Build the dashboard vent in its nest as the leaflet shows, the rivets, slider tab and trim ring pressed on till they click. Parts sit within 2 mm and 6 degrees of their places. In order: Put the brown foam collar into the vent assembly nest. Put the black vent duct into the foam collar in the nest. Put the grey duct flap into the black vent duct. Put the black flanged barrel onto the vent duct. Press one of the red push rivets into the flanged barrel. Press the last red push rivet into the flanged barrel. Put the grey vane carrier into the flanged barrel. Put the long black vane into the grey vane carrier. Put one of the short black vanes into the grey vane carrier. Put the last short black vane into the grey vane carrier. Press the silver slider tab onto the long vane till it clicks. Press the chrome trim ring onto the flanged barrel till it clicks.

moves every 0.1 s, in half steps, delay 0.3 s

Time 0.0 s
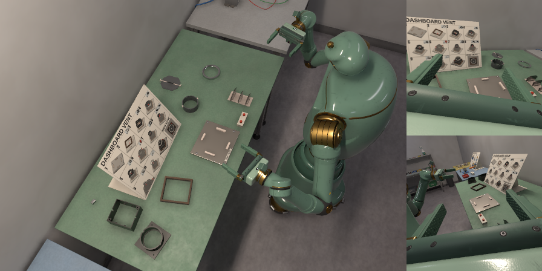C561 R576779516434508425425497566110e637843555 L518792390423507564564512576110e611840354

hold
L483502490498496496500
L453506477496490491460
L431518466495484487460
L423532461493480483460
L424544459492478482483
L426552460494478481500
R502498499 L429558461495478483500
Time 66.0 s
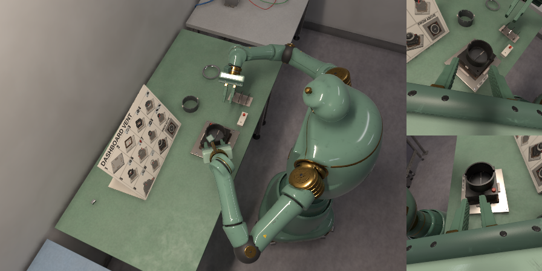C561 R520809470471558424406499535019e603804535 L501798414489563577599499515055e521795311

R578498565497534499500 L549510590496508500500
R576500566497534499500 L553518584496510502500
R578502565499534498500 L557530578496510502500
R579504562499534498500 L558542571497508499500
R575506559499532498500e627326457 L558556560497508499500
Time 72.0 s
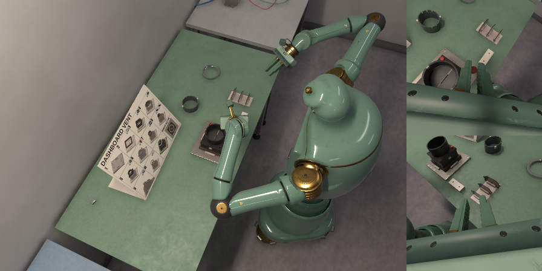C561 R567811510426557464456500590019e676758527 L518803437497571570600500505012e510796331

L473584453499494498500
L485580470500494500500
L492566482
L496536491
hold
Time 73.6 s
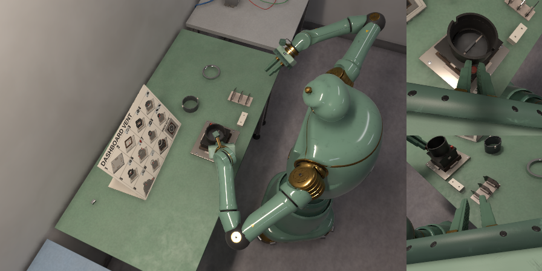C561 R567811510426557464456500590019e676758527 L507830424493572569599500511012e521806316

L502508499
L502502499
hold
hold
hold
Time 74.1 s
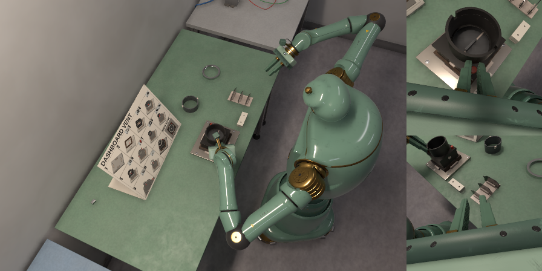C561 R567811510426557464456500590019e676758527 L507833424492572569599500511012e521807316

L500504500
L500508500
L500510500
L502510499
L502508499499500498500
hold
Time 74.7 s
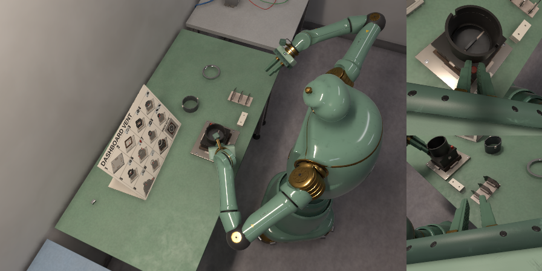C561 R567811510426557464456500590019e676758527 L507833424492572569599500511012e522807315

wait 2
L502504499
L502500499
L502496499
L502492499
hold
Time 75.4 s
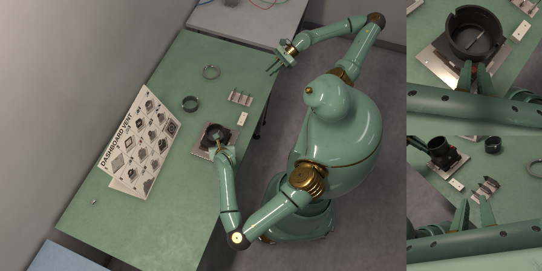C561 R567811510426557464456500590019e676758527 L507833424493572569599500511012e522807315

L500496500
hold
hold
L502502499
L502506499500500500514
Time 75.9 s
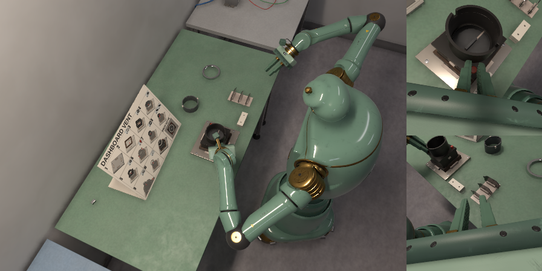C561 R567811510426557464456500590019e676758527 L507833424493573569599500511012e521807316

L500504500500500500509
L500500500
hold
hold
hold
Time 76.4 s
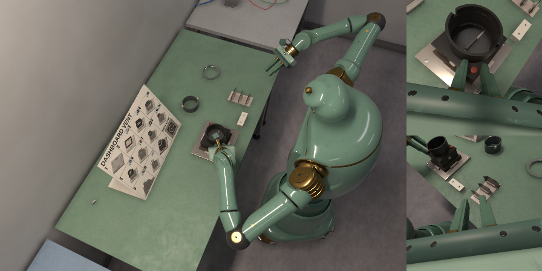C561 R567811510426557464456500590019e676758527 L507834424493573568599500511021e522807316

L500474500
L500448500
L502438499
L502438499500500500500
L500440500
L500440500
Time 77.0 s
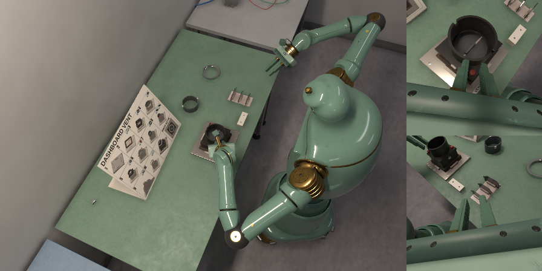C561 R567811510426557464456500590019e676758527 L507823424493572569599500511021e520803316

L500440500
L502442499
L502464499
hold
hold
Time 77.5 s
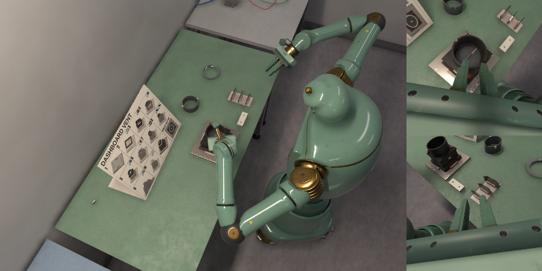C561 R567811510426557464456500590019e676758527 L507808423493572569599500511021e516796319

hold
B502496500
B506487500
B513475500
B519463500
B522456500
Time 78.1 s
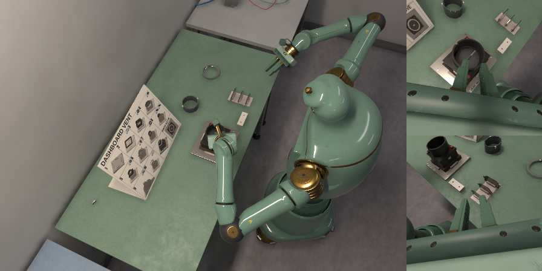C561 R567810512426557464456499590019e676758530 L507806425493572569599499511021e515796322

B523453500
B523455500
B520461500
B515470500
B508483500
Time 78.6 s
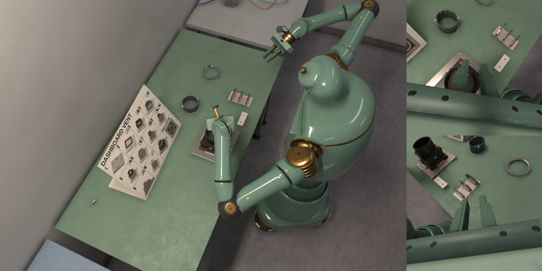C561 R566811538426557464456500590019e675758556 L506807452493572569599500511021e514796348

hold
hold
hold
hold
hold
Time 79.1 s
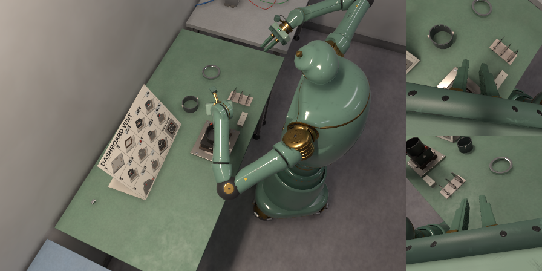C561 R566811547426557464456500590019e675758565 L505806461493572569599500511021e514796357

hold
hold
hold
hold
L477504518491492499500
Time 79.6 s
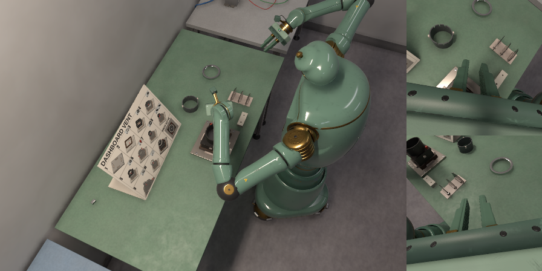C561 R566811547426557464456500590019e675758565 L505807461493572569599500511021e514796357

L453512537481486497520
L442526548476482495500
L442540547474478496500
L443546544474478496500
L446552541473478494500
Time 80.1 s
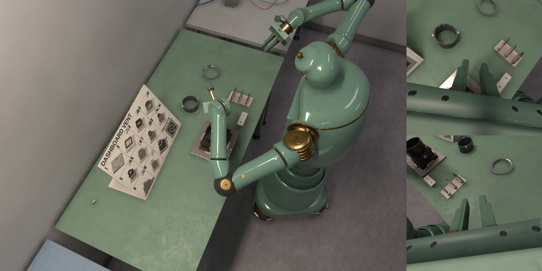C561 R565811547426557464456500590019e675758565 L497810468489580559598499519041e508793369

L447556540473478494500
L449560539475478493500
L453564537476478491500
L458566533476480491500
L466560528479482492500
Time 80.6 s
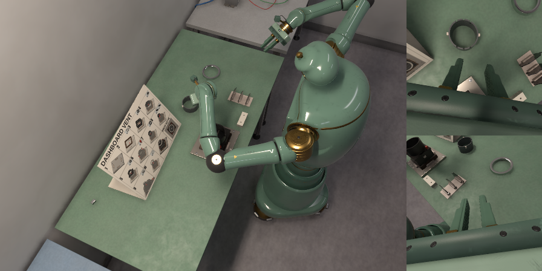C561 R566811547426557464456500590019e675758565 L483823479486592538593499537041e504790391

L474548520484486494500
L485526511
L496508502498498501500
hold
hold
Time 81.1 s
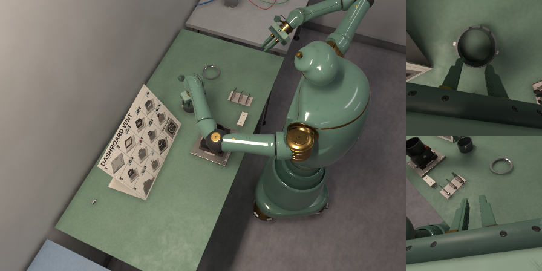C561 R565811548426557464456500590019e675758565 L474839487490598518586500551041e505791409

L489508524500498500500
L481520543
L487526531
L496526510
L499526498
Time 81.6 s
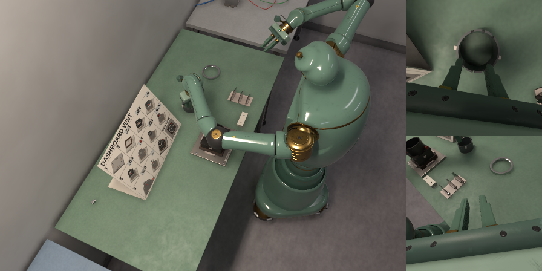C561 R566811547426557464456500590019e675758565 L472841490490598517585500552041e507791415

L499526498501500502527
L500516500
hold
hold
hold
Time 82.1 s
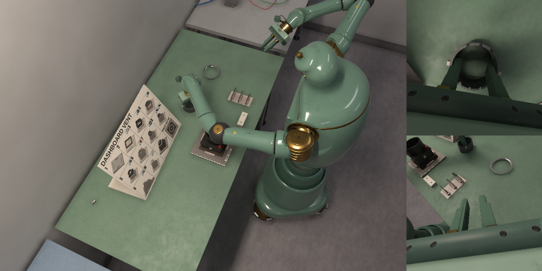C561 R566811547426557464456500590019e675758565 L471847492489598517585501552055e508794417

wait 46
L503490501
L503474501
L500456500
L501450497
L501466497
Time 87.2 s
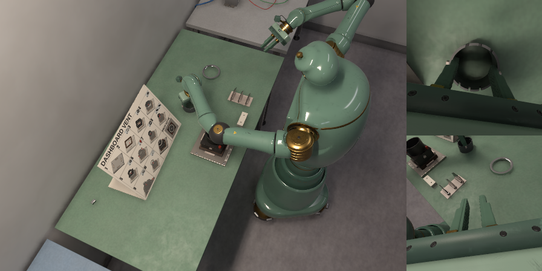C561 R565811547426557464456500590019e675758565 L471845493489598517585501552055e508793417

hold
hold
hold
hold
hold
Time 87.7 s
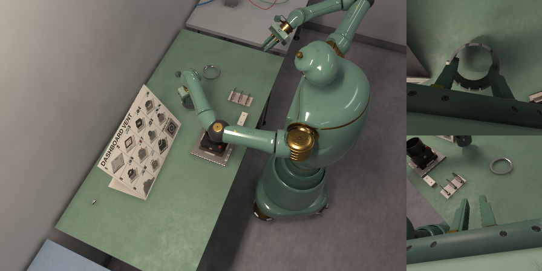C561 R566811547426557464456500590019e675758565 L471838492489598517585500552055e507789417

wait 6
L506468489500510500500
L514438477500522500500
L520426461500530500500
L526428448499532498500e487472445
L531438435499534498500e489476429
L536452426499534498500
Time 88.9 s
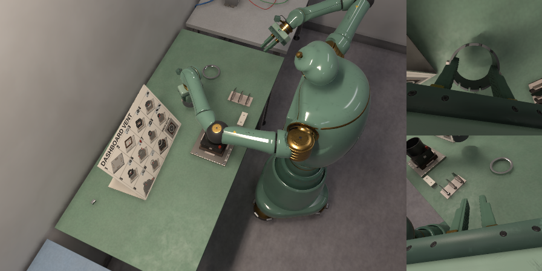C561 R566811547426557464456500590019e675758565 L474828488491598519592501540055e505783410

L540466420499534498500
L542478415499534498500
L543486412499536498500
L544492409499536498500
L544498409499534498500
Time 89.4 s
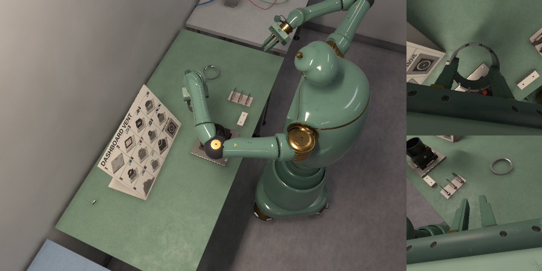C561 R566811547426557464456500590019e675758565 L483816468497598521600501509055e503778388

L543500412499534498500
L544504414499534498500
L540508416499532498500
L534512427499528498500
L528514444497524499500
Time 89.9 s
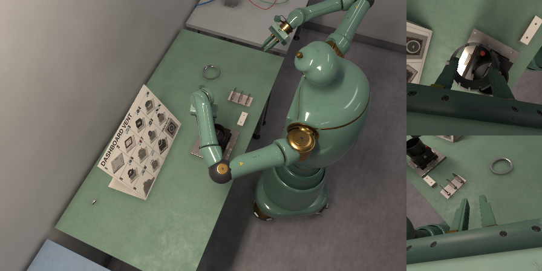C561 R566811547426557464456500590019e675758565 L494815444504598521597501476055e509778364

L517510469497514499500
hold
hold
L502500499
hold
